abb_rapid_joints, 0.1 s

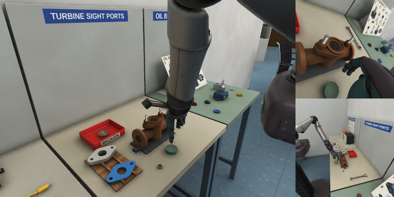R joints -58 75 -40 117 -48 -2 147, 437 18 87, 0 0 -100, 57 -82 0, 65, tips 15 7 124, 24 87 125, 7 87 125, -10 40 66, -21 39 59. Torso joints 920. Base. Camera 121 543 505, 58 -71 -40, -78 -63 -1
MoveAbsJ [-58.2,74.9,-39.9,117.5,-48.4,-2.1,147.3], vmax, fine, tool0;
g_MoveTo 65.2;
Set_thumb [15.0,6.8,124.4];
Set_index [23.7,87.1,125.2];
Set_middle [6.6,86.9,125.1];
Set_ring [-9.8,40.4,65.9];
Set_little [-20.9,39.4,59.3];
Set_torso [920.2];
Set_base [0.0,0.0,0.0];

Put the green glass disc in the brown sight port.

MoveAbsJ [-57.8,79.7,-38.1,114.4,-45.4,-2.0,148.7], vmax, fine, tool0;
Set_thumb [15.1,6.6,124.4];
Set_index [23.6,86.5,125.2];
Set_middle [6.5,87.0,125.2];
Set_ring [-9.8,40.4,65.0];
Set_little [-20.7,39.4,58.9];
Set_base [0.1,0.0,0.0];
